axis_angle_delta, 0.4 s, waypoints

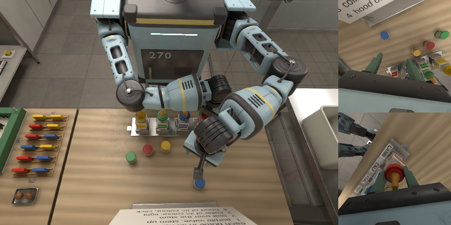R 300 159 147, 0 0 -100, 60 80 1, 46. L 520 79 256, 0 1 -100, -57 -82 -1, 64. Base. Camera 678 -50 863, -48 5 -88, 2 100 4

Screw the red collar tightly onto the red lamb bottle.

right position: 0.0 -0.1 -0.1; rotation: -0.01 0.00 -1.00 26.4; gripper: 3.9
left position: 0.0 0.0 0.0
base: 0.0 0.0 0.0
